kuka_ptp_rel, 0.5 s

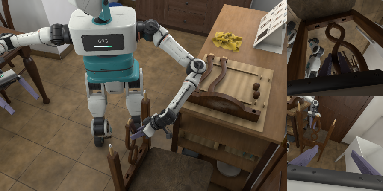R joints -40 75 57 112 -56 65 -64, 436 -347 1035, 52 67 -53, 85 -45 27, 128. L joints 60 48 -77 85 111 -66 -95, 447 131 765, -16 -63 -76, 88 -44 17, 24. Torso joints 313. Base. Camera 1215 184 1880, -69 0 -73, 3 100 -3

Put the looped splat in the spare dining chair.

L: PTP_REL {A1 -1.91, A2 -1.17, A3 -0.08, A4 -2.26, A5 -0.52, A6 1.00, A7 -2.08}
L: GRIP(0.4)
